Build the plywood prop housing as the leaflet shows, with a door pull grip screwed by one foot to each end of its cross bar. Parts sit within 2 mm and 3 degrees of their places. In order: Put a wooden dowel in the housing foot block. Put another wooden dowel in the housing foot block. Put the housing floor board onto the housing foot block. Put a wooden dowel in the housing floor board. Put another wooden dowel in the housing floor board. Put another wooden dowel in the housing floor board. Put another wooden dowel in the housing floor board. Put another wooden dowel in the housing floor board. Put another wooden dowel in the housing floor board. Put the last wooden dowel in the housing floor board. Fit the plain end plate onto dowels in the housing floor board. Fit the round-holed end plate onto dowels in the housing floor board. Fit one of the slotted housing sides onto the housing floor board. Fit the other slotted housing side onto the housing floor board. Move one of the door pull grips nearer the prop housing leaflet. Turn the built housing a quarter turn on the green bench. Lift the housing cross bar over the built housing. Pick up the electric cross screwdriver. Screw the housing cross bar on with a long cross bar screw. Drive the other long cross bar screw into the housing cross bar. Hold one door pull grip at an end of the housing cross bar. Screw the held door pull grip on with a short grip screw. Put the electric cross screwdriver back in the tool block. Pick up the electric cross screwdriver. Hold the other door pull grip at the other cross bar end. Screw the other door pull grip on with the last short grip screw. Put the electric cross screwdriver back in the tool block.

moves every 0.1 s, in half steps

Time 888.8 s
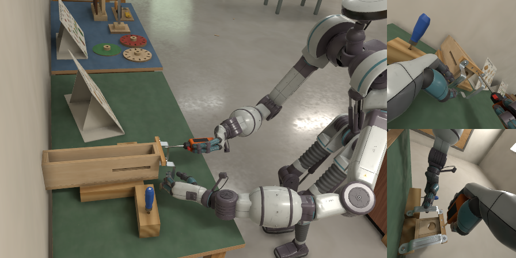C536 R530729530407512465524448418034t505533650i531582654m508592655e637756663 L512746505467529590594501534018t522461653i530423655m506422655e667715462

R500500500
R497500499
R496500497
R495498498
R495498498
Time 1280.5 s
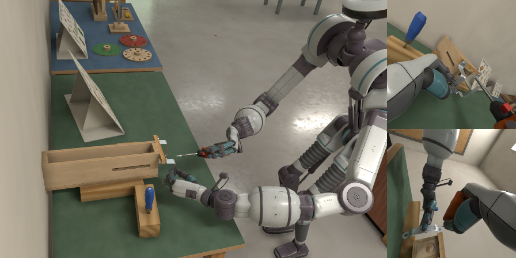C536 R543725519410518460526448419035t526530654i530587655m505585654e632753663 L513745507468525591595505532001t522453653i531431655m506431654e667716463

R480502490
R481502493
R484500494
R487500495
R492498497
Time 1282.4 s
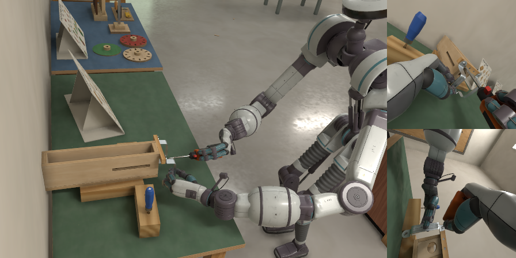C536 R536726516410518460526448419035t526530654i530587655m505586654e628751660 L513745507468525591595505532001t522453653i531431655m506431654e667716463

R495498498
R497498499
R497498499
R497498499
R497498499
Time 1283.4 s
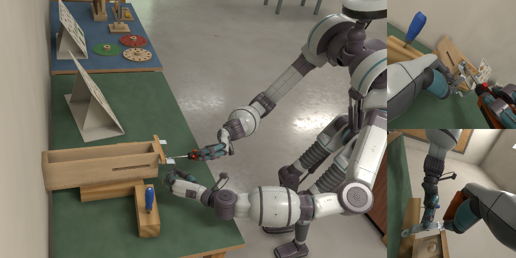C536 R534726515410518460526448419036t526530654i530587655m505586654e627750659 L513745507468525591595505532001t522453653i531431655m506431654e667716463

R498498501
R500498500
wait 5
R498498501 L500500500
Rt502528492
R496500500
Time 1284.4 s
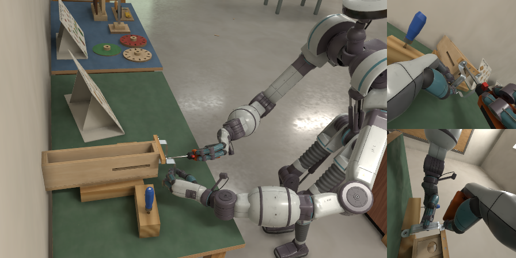C536 R534726516410518460526448419036t526530654i530587655m506586654e626750659 L513745507468525591595505532001t522453653i531431655m506431654e666716464

R495500498
hold
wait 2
R493500499 L500500500
R490500498
L499502498
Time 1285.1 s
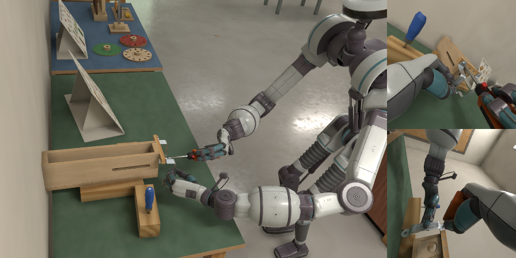C536 R533726515410518460526449418036t526530654i530587655m506586654e626750659 L513745507468525591595505532001t522453653i531431655m506431654e666716464

R488500497
Rt504528492m500493498
hold
Lt503477491
hold
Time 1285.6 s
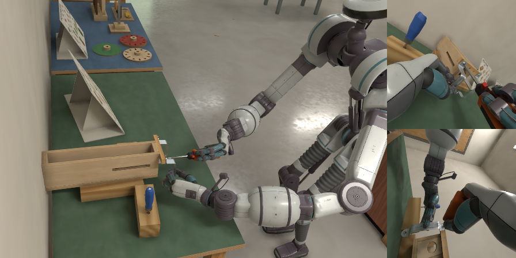C536 R533726515410518460526449418036t526530654i530587655m505586654e626750659 L513745507468525591595505532001t523453653i531431655m506431654e666716464

hold
hold
L500500500
R488500499 L500500500501500497500
hold
L502498499501500497500
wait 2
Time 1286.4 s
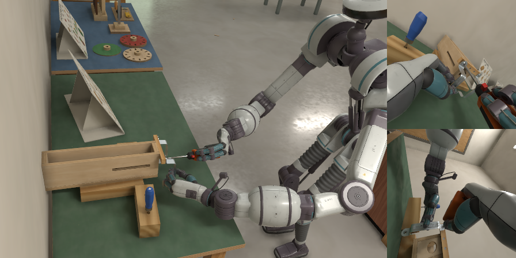C536 R533726515410518460526449418036t526530654i530587655m505586654e626750659 L513745507468525591595503532001t522453653i531431655m506431654e666715463

hold
L501498502501500497500
hold
R491502500 L503498501501502497500
L503498501503502496500
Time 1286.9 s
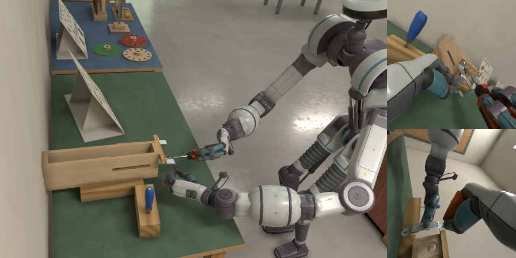C536 R533726516410518460526449418036t526530654i530587655m505586654e626750659 L513745507468526591595502532002t522452653i531430655m506430654e666714462

hold
hold
R490500498 Li498517493m501509496
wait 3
L504498503501500497500
hold
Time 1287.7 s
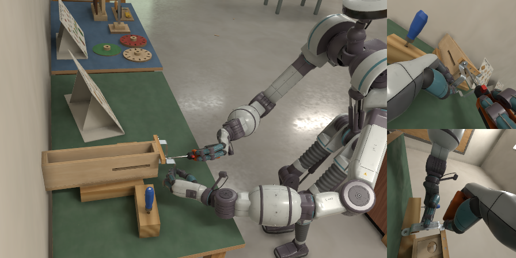C536 R533726515410518460526449418036t526530654i530587655m505586654e626750659 L513745507469525592595499532002t522452653i529430655m507430655e666713461

hold
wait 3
R494498501 L503500501501500502500
R496498502 L501500502500500504500
R498498501 L501500502498502505500
R501498502 L501500502498502505500
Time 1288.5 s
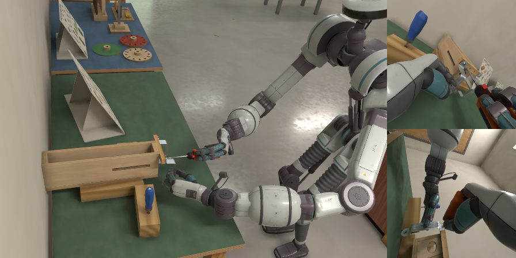C536 R533726516410518460526448418036t526530654i530587655m505586654e626750659 L513745507468525591595502532002t522452653i529430655m507430654e666714462

hold
L501500502501500502500
R500500500499500498500
hold
R500498500
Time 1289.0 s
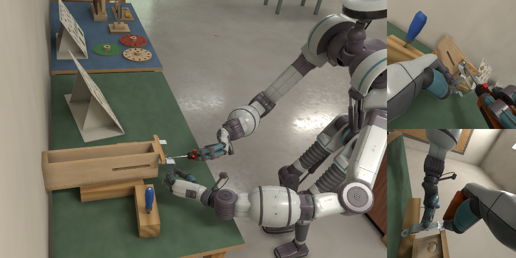C536 R534726516410518459526448419036t527530654i530587655m505586654e626750659 L513745507468525591595503532001t522452653i529430655m507430654e667715463

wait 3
R503500501 L500498500
R505500502
R508500503
R510498502
R511498504
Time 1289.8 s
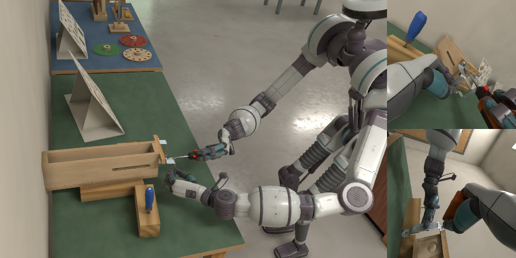C536 R535726516410518459526448419035t528530654i530587655m505585654e627751659 L513745507468525592595503532001t522452653i529430655m507430654e666715463

R518496505
R524496508
R530492512
R530490512
R520490508
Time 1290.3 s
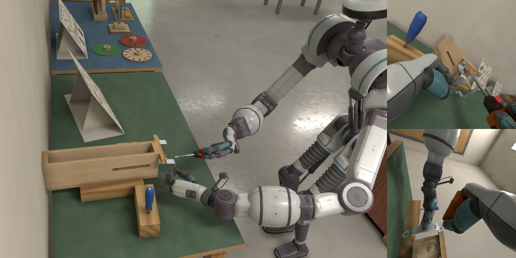C536 R541725518410518460526448419035t528530654i530587655m505585654e630752663 L513745507468525592595503532001t522452653i529430655m507430654e666715463

hold
hold
R502500499
hold
hold
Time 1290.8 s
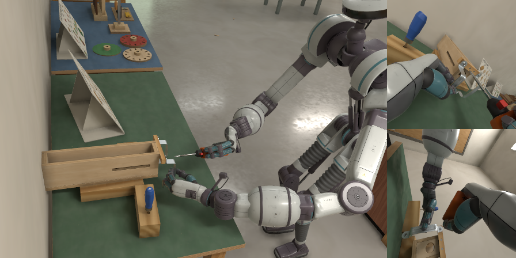C536 R542725519410518460526448419035t528530654i530587655m505585654e631752663 L513745507468525592595503532001t522452653i529431655m507430654e666715463

R508476507
R513454514499502503500
R518436520502498508500
R518438520503492512500
R507450519506484517500
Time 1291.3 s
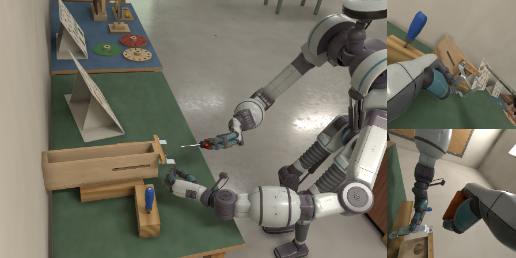C536 R545714522410514458530450419035t528530654i530587655m505585654e625748669 L513745507468525591595503532001t522452653i529431655m507431654e666715463

R495476513510476520500t500528492
R483490510511472523500
R477496509511472523500
R475500508511472523500
R473502509511470523500
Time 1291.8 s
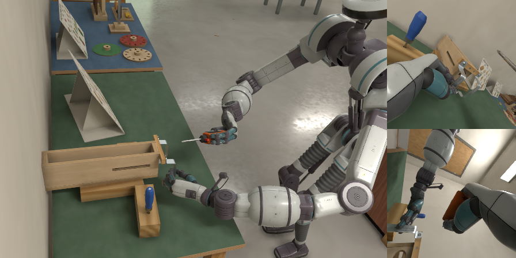C536 R543710524419502442553464424035t527530654i530587655m505585654e606731684 L513745507468525592595503532001t522453653i529431655m507431654e666715463

R469502508511470523500
R466504508510470522500
R464504508513472523500
R464506508513472523500
R463504507513472523500
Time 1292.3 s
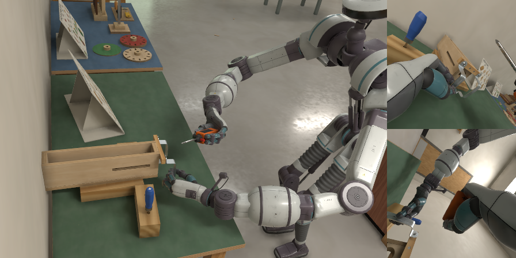C536 R535711525438492422578487439035t527530654i530587655m505585654e591713688 L513745507468525591595503532001t522453653i529431655m507431654e666715463

R465506506513470523500
R465504506511472523500
R465506506511472523500
R467506505513472523500
R468504507513472523500
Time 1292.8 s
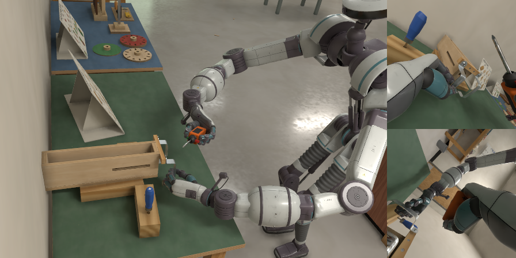C536 R528713526462489408592510461035t527530654i530587655m505585654e581701682 L513745507468525591595503532001t522453653i529431655m507431654e666715463

R469506506513472523500
R470506503511472523500 Li500516494m500509496
R470504503512474525500
R474506501514474524500
R475504503513474523500
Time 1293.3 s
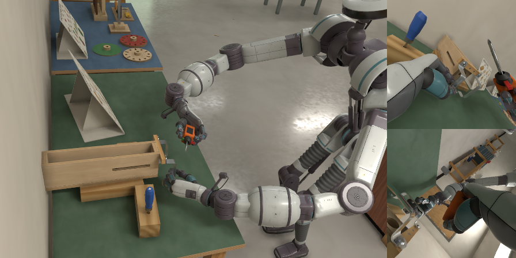C536 R521715527488493401593533486035t527530654i530587655m505585654e574690670 L513745507468525592595503532001t522453653i530431655m506431654e666715463

R479506501512474521500
R482504500510478520500
R487502500508482516500
R491502500507488510500t499528492
R496500500505494506500
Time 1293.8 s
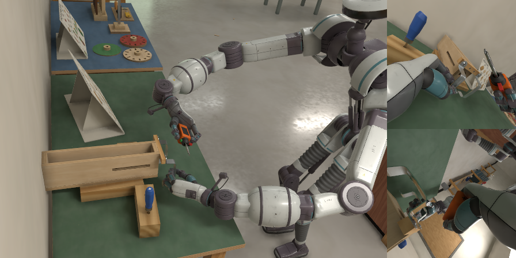C536 R518717527506499400588546505035t527530654i530587655m505585654e570683658 L513745507468525592595503532001t522453653i530431655m506431654e666715463

R497500499
R498500501501498502500
R500498500
R500498500501500502500
hold
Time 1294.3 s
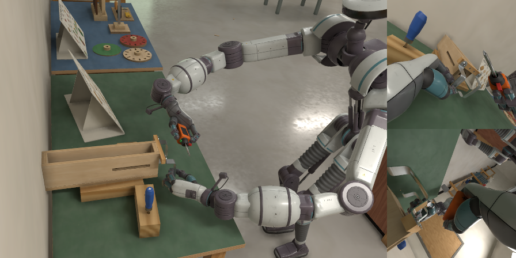C536 R518717527508501400587549508035t527530654i530587655m505585654e570682657 L513745507468525592595503532001t522453653i530431655m506431654e666715463

hold
hold
hold
hold
R506496499499506494500
R512494501497512488500
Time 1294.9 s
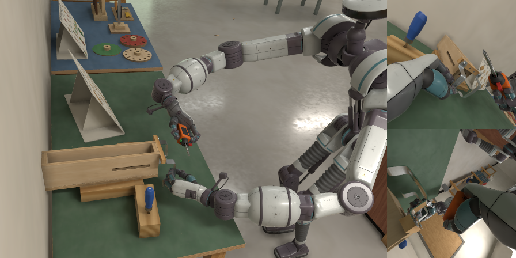C536 R518717527505500400589546505035t527530654i530587655m505585654e570682658 L513745507468525592595503532001t522453653i530431655m506431654e666715463

R519494502492518484500
R521494503490524480500
R526494503490526478500
R526492503489528477500
R528492502489528477500
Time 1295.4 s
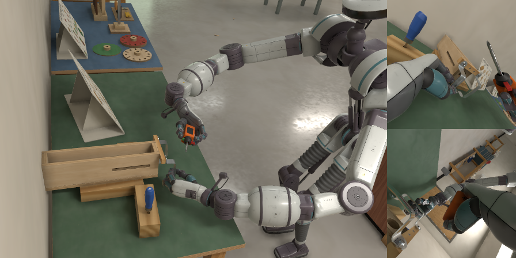C536 R523715527483493402594529481035t527530654i530587655m505585654e574691672 L513745507468525592595503532001t522453653i530431655m506431654e666715463

R532494502489526477500
R534492501489526477500
R534494501489526477500e531538547
R534494501489528477500e532538544
R536496501489528477500
